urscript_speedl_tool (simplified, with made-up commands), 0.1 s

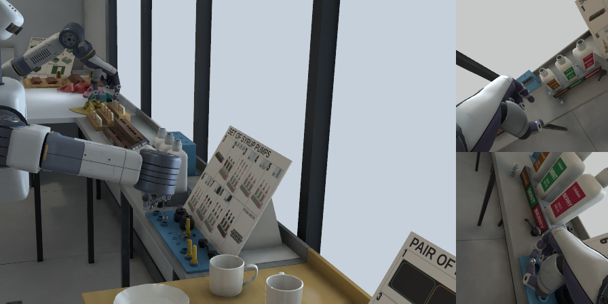R -206 639 1752, 0 100 0, 32 0 95, 2, tips 17 33 107, 19 56 108, 7 44 71, -10 40 63, -21 40 57. L -389 347 2024, 0 100 0, -93 0 -37, 23, tips 15 -21 124, 15 -73 126, 6 -43 74, -10 -40 66, -22 -39 59. Base. Camera 659, 1 25 97, 100 -4 0

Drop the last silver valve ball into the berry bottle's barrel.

right: speedl(in_tool([-0.004, 0.031, -0.203, 0.00, 0.00, 0.05]), a=5)
right: rq_move(255)
right: set_thumb([0.000, 0.000, 0.000])
right: set_index([0.000, 0.000, 0.000])
right: set_middle([0.000, 0.000, 0.000])
right: set_ring([0.000, 0.000, 0.000])
right: set_little([0.000, 0.000, 0.000])
left: speedl(in_tool([0.000, 0.000, 0.000, 0.00, 0.00, 0.00]), a=5)
left: rq_move(195)
left: set_thumb([0.000, 0.000, 0.000])
left: set_index([0.000, 0.000, 0.000])
left: set_middle([0.000, 0.000, 0.000])
left: set_ring([0.000, 0.000, 0.000])
left: set_little([0.000, 0.000, 0.000])
set_base([0.000, 0.000, 0.00])
